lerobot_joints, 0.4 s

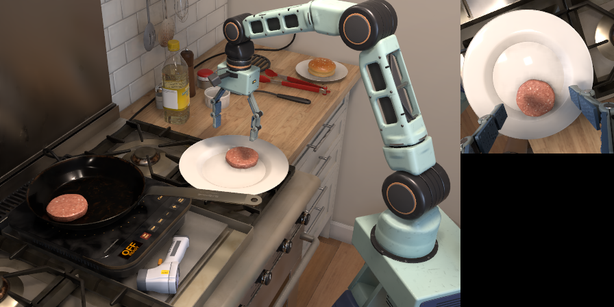R joints 66 24 7 88 0 68 -99, 293 -445 1079, 4 2 -100, 64 -77 1, 106. Torso joints 368. Camera 704 828 1878, -25 -80 -55, -96 29 1
{"j1.pos": 66.4, "j2.pos": 24.3, "j3.pos": 7.5, "j4.pos": 87.7, "j5.pos": -0.4, "j6.pos": 67.9, "j7.pos": -99.3, "grip.pos": 77, "t1.pos": 367.9}

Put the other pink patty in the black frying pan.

{"j1.pos": 67.5, "j2.pos": 25.0, "j3.pos": 6.6, "j4.pos": 91.7, "j5.pos": -2.7, "j6.pos": 63.4, "j7.pos": -102.8, "grip.pos": 79, "t1.pos": 367.9}
